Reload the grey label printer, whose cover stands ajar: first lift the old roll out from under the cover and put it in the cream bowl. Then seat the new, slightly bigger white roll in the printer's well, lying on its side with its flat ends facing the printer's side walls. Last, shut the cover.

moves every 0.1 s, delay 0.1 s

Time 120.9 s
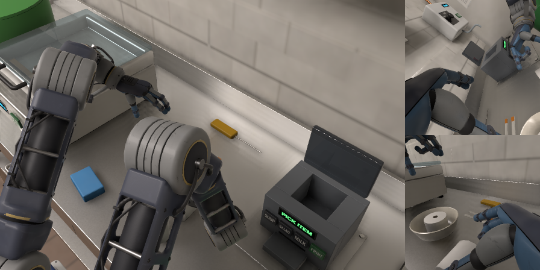C545 R489703406429556542545490589060t512489603i513589604m505536563r491533558e488607346 L464677451542590487414544528081t513511603i520411604m505410606r491466556e437610397

R500515499501499500500t500510503i500489503m500500498r500500497
R500521499t500504501i500497501m500500499
R500524498t500499500i500502499m500500501
R500523498t500509499i500491499m500500501
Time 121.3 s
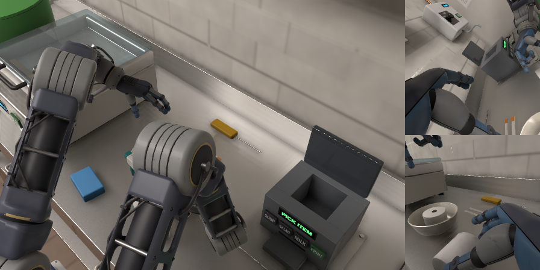C545 R489710406429556542544489589053t512495605i513584605m505536562r491533555e491613350 L464677451542590487414544528081t513511603i520411604m505410606r491466556e437610397

R500520498500499499500t500511500
R499513498i500489500
R499507499t499500500i500497500
Rt499508501i501488501m500500498r500501499
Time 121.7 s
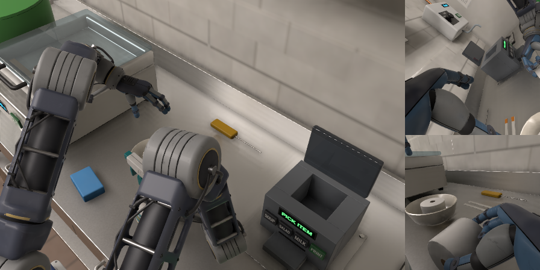C545 R489716405429556542543489589043t514501605i513576605m505536562r491533555e492618352 L464677451542590487414544528081t513511603i520411604m505410606r491466556e437610397

Rt499517501i501480500m500500497r500500497
Rt499521500i501478499
Rt499522499i501477498m500500497r500500498
Rr500500498
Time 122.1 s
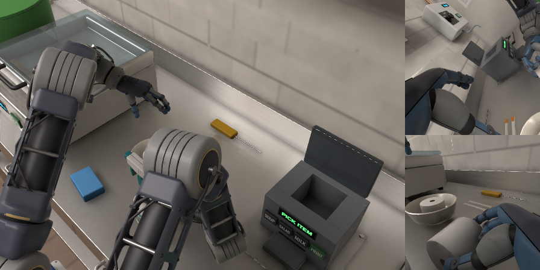C545 R489716405429557542543489589040t514503605i513575606m505537558r491534551e492618352 L464677451542590487414544528081t513511603i520411604m505410606r491466556e437610397

Rt499521499m500500497r500500498
Rr500500498
hold
Rm500500498r500501498
R500494499e495494498
R501481499500501500500e492483492
R507467500499503500500m500501498r500501498e491470483
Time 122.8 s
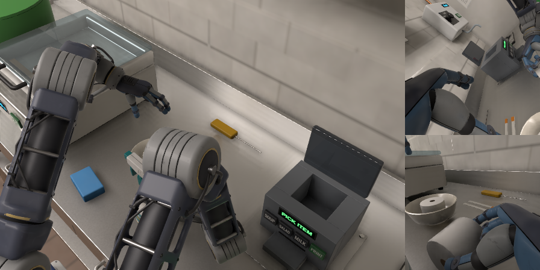C545 R489714405429557542543489589040t511503605i512575606m505537555r491535549e491615351 L464677451542590486414544528081t513511603i520411604m505410606r491466556e437610397

R515458500497507500500e490462474
R521453499496510500500e488459468
R524452499496512500500
R526452499496513500500
